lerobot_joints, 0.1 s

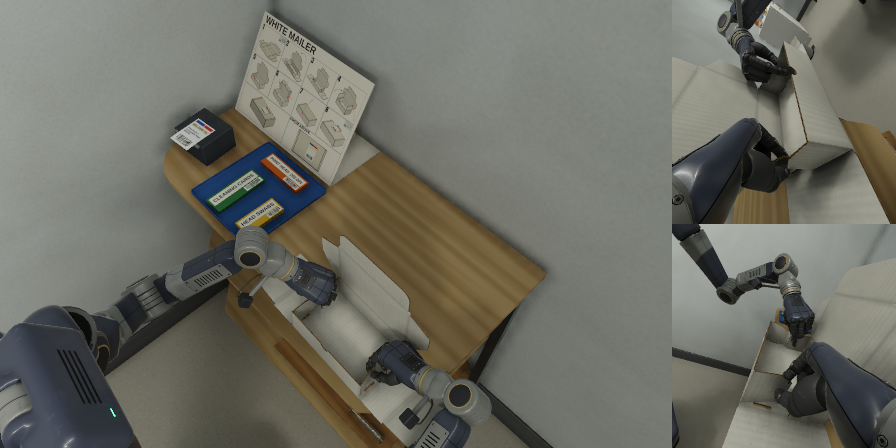R joints 33 54 -42 66 96 -95 -53, 508 -110 887, -22 42 -88, 20 90 38, 0, tips 14 40 123, 16 53 125, 7 45 63, -10 43 56, -21 41 50. L joints 34 51 -53 94 59 -75 -49, 555 86 883, 42 1 -91, -21 97 -8, 0, tips 9 -42 122, 16 -53 126, 6 -45 63, -10 -43 56, -22 -41 51. Torso joints 478. Base. Camera 138 -393 2019, 41 43 -80, 73 -68 0
{"right_j1.pos": 32.5, "right_j2.pos": 54.1, "right_j3.pos": -41.6, "right_j4.pos": 66.3, "right_j5.pos": 96.3, "right_j6.pos": -95.4, "right_j7.pos": -52.9, "right_grip.pos": 0, "right_thumb_x.pos": 13.8, "right_thumb_y.pos": 39.6, "right_thumb_z.pos": 123.4, "right_index_x.pos": 16.4, "right_index_y.pos": 53.1, "right_index_z.pos": 125.3, "right_middle_x.pos": 6.5, "right_middle_y.pos": 45.1, "right_middle_z.pos": 62.9, "right_ring_x.pos": -9.9, "right_ring_y.pos": 42.8, "right_ring_z.pos": 56.1, "right_little_x.pos": -21.3, "right_little_y.pos": 41.3, "right_little_z.pos": 50.0, "left_j1.pos": 33.9, "left_j2.pos": 51.0, "left_j3.pos": -52.8, "left_j4.pos": 94.0, "left_j5.pos": 59.4, "left_j6.pos": -74.9, "left_j7.pos": -49.5, "left_grip.pos": 0, "left_thumb_x.pos": 9.2, "left_thumb_y.pos": -42.2, "left_thumb_z.pos": 122.4, "left_index_x.pos": 16.3, "left_index_y.pos": -53.4, "left_index_z.pos": 125.9, "left_middle_x.pos": 6.3, "left_middle_y.pos": -45.5, "left_middle_z.pos": 62.6, "left_ring_x.pos": -10.1, "left_ring_y.pos": -43.0, "left_ring_z.pos": 55.7, "left_little_x.pos": -21.7, "left_little_y.pos": -41.3, "left_little_z.pos": 51.3, "t1.pos": 478.0, "forward.pos": 0.0, "left.pos": 0.0, "turn_left.pos": 0.0}

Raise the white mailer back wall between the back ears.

{"right_j1.pos": 32.3, "right_j2.pos": 53.1, "right_j3.pos": -41.9, "right_j4.pos": 65.4, "right_j5.pos": 96.1, "right_j6.pos": -95.2, "right_j7.pos": -53.6, "right_grip.pos": 0, "right_thumb_x.pos": 19.8, "right_thumb_y.pos": 69.6, "right_thumb_z.pos": 108.4, "right_index_x.pos": 23.3, "right_index_y.pos": 21.6, "right_index_z.pos": 107.4, "right_middle_x.pos": 6.5, "right_middle_y.pos": 44.5, "right_middle_z.pos": 63.2, "right_ring_x.pos": -10.0, "right_ring_y.pos": 42.5, "right_ring_z.pos": 56.4, "right_little_x.pos": -21.4, "right_little_y.pos": 41.2, "right_little_z.pos": 51.5, "left_j1.pos": 33.1, "left_j2.pos": 52.1, "left_j3.pos": -52.5, "left_j4.pos": 92.7, "left_j5.pos": 60.3, "left_j6.pos": -76.2, "left_j7.pos": -49.5, "left_grip.pos": 0, "left_thumb_x.pos": 10.2, "left_thumb_y.pos": -40.2, "left_thumb_z.pos": 122.4, "left_index_x.pos": 16.3, "left_index_y.pos": -55.4, "left_index_z.pos": 125.9, "left_middle_x.pos": 6.3, "left_middle_y.pos": -45.5, "left_middle_z.pos": 62.5, "left_ring_x.pos": -10.2, "left_ring_y.pos": -43.4, "left_ring_z.pos": 55.4, "left_little_x.pos": -21.4, "left_little_y.pos": -41.3, "left_little_z.pos": 51.4, "t1.pos": 476.9, "forward.pos": 0.0, "left.pos": 0.0, "turn_left.pos": 0.0}
